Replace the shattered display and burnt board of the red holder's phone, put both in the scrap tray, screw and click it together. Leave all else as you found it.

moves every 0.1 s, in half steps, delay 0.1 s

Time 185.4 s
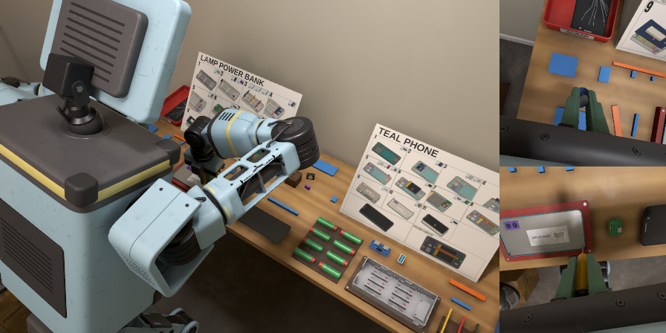C548 R462751459501600500596499471013e521666419 L401752525525591534581500441010e311698502

R502504498500384498500e498494504
R502504498500384498500
R502504498500384498500
R502504500500384498500e496492503
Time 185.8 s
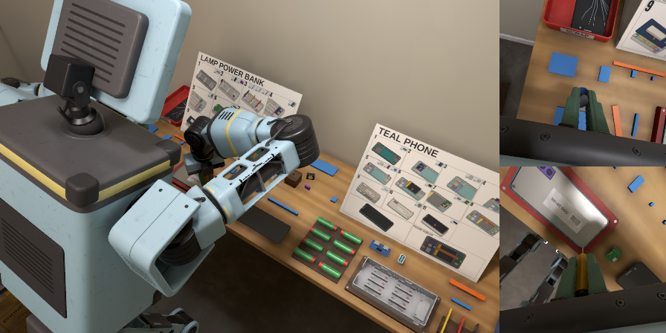C548 R462751459501600500584499554013e521666419 L401752525525591534581500441010e311698502

R502504500500384498500
R502504500500384498500
R502504500500384498500e496494503
R502504500500384498500
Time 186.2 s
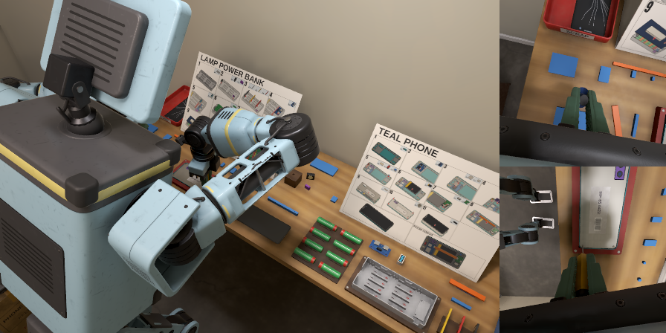C548 R462751459500600500515500599013e521664420 L401752525525591534581500441010e311698502

R502504500502384498500
R502504500502384498500e498496502
R502504500502384498500
R502504502500384498500
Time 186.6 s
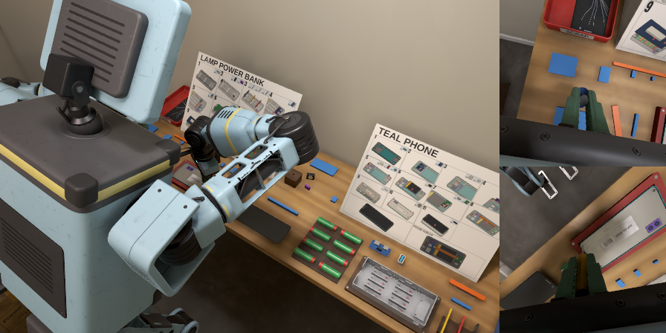C548 R462751459500600500444500583013e521663420 L401752525525590534581500441010e311698502

R502504502500384498500e498496504
R500504502502384498500
R500504500502392498500e498494502
R500504500502432500500
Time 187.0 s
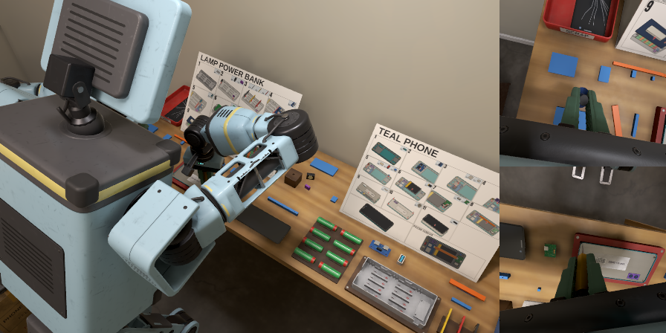C548 R462751459501600499400501502013e520662421 L401752525525590534581500441010e311698502

hold
R502504502500496500500
hold
hold
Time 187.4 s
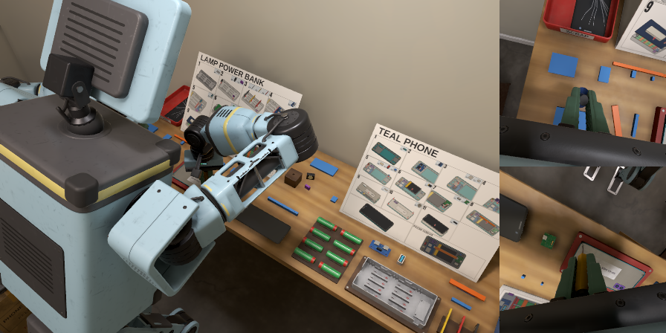C548 R462751459501600499400501491013e520662420 L401752525525591534581500441010e311698502

R500498500
R500496500502510500500
R502494500500548500500
R502496502500590500500e500498500
R500500500500612500500
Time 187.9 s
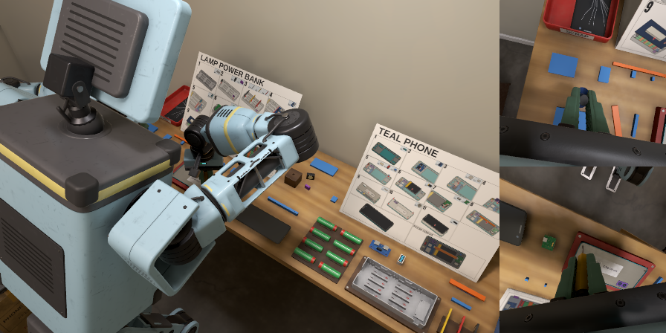C548 R462750459501600500401501515013e520662420 L401752525525591534581500441010e311698502

R500500500498616500500e500500500
R500500500498616502500
R500500498500614502500e500500498
R500502498500614500500
